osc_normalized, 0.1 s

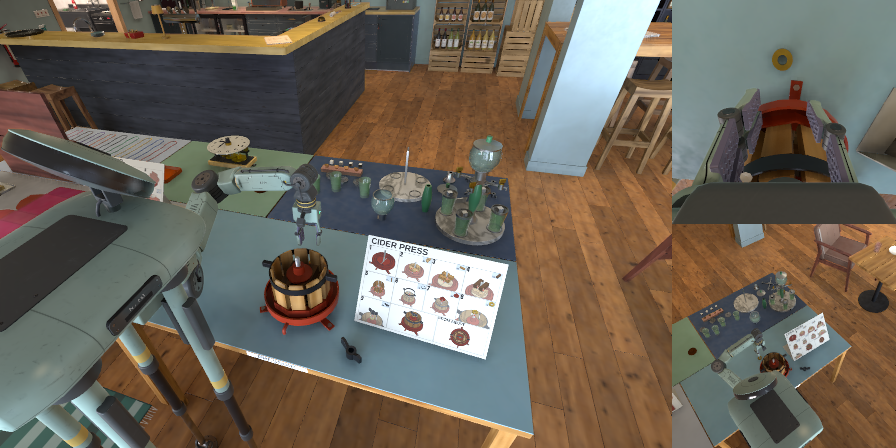R 575 -256 150, -2 1 -100, 10 -100 -1, 50. Base. Camera -280 -662 952, 74 26 -62, 31 -95 -4

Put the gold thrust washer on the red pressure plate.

[0.053, 0.012, -0.134, -0.003, 0.000, -0.007, 0.16, 0.000, 0.000, 0.000]
